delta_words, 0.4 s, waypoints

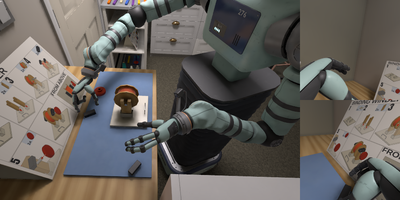R -226 492 394, 31 79 -53, -86 0 -50, 40, tips 12 3 104, 12 75 105, 5 36 62. L -23 379 213, -94 34 7, 23 43 87, 81, tips 13 10 103, 18 -89 104, 3 -89 105. Base. Camera 548, 3 75 66, 100 -4 0

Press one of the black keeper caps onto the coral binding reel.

R left 1 down 10 tipaway 0 close 1t500500500i500500500m500500500 L right 1 tipaway 0 B500500500
